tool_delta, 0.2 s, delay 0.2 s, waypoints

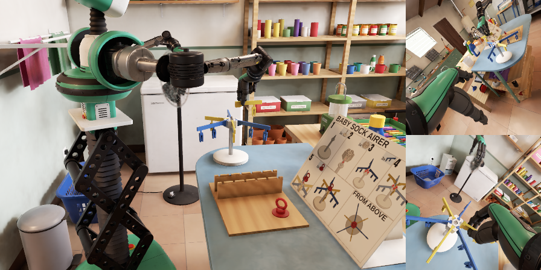R 152 323 1238, -8 99 10, -14 -11 98, 1, tips 15 38 124, 23 55 125, 6 55 125, -10 42 56, -22 41 51. L -86 280 1710, 19 97 -17, -75 26 61, 96, tips 15 12 123, 21 -106 124, 4 -106 125, -13 -107 122, -28 -104 102. Base. Camera 585, 0 35 94, 100 1 0

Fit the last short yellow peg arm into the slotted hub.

R492551539502504456499t502512495i499494498m499494497r500500500l501499501 L500500500500500500500 B500500500
